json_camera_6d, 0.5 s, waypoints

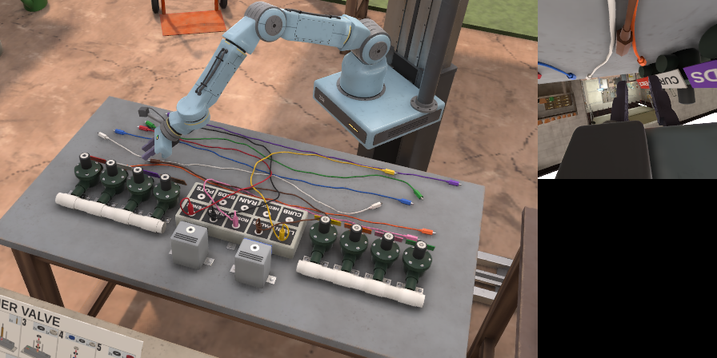R -361 -90 1824, -77 52 37, 13 70 -70, 27. Base. Camera 1268, 3 -72 -69
{"arm": {"position": [-0.361, -0.090, 1.824], "rotation": [0.627, 0.489, 0.606, 0.132, 0.700, -0.702], "gripper": 0.027}, "base": [0.000, 0.000, 0.000]}

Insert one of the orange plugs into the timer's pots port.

{"arm": {"position": [-0.373, -0.085, 1.819], "rotation": [0.593, 0.394, 0.702, 0.335, 0.672, -0.660], "gripper": 0.027}, "base": [0.000, 0.000, 0.000]}
